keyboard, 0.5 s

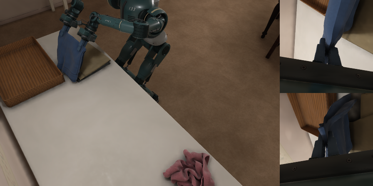R -473 896 1225, -49 72 -49, 51 69 51, 7. L -341 900 1089, -49 72 -49, 51 69 51, 8. Base. Camera 1886, 2 77 64, 100 -2 0

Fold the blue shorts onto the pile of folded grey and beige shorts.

R> d25 f16 w25 k2 j2 x3 L> d25 f15 w26 k2 j2 x3
